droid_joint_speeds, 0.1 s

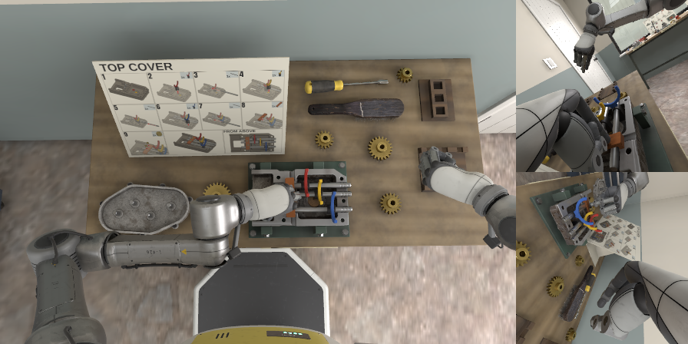R joints -18 47 20 120 -99 57 86, 458 -392 195, 72 -17 -68, 21 98 -3, 6, tips 16 35 134, 17 67 136, 7 47 80, -11 44 71. L joints 25 35 -74 131 15 -45 25, 364 -71 90, 7 -33 -94, -30 89 -34, 0, tips 22 -48 87, 19 -50 134, 6 -47 80, -11 -43 72. Torso joints 818. Base. Camera 273 -6 1051, 18 1 -98, -1 -100 -1

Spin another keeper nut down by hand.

[0.01, 0.00, -0.01, -0.01, 0.00, 0.00, 0.00, 0.94, 0.000, 0.000, 0.000, 0.000, 0.000, 0.000, 0.000, 0.000, 0.000, 0.000, 0.000, 0.000, 0.14, 0.02, 0.01, -0.10, 0.12, 0.09, 0.03, 1.00, 0.000, 0.000, 0.000, 0.000, 0.000, 0.000, 0.000, 0.000, 0.000, 0.000, 0.000, 0.000, -0.001, 0.000, 0.000, 0.00]
